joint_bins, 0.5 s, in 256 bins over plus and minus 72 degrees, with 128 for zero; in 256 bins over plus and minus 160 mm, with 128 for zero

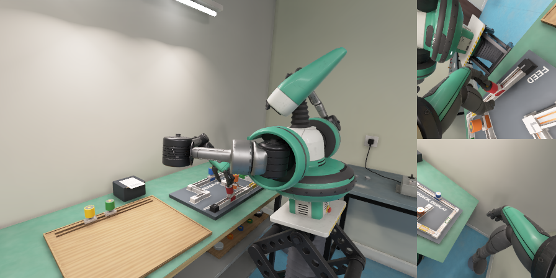R joints 131 88 -64 111 -81 112 -156, 329 -400 1266, 0 0 -100, 100 0 0, 96, tips 15 -12 123, 21 106 124, 4 106 125, -13 107 122, -28 104 102. L joints 99 37 -98 102 132 -84 -126, 358 33 933, 0 -36 -93, 100 1 0, 37, tips 15 -21 124, 23 -74 125, 6 -73 125, -10 -40 66, -21 -39 59. Torso joints 239. Base. Camera -231 833 1351, 64 -74 -21, -75 -66 3

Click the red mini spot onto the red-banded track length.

128 128 128 128 128 128 128 255 128 128 128 128 128 128 128 128 128 128 128 128 128 128 128 135 105 121 116 126 120 148 100 128 128 128 129 129 128 129 127 128 128 128 128 128 128 128 129 128 128 128
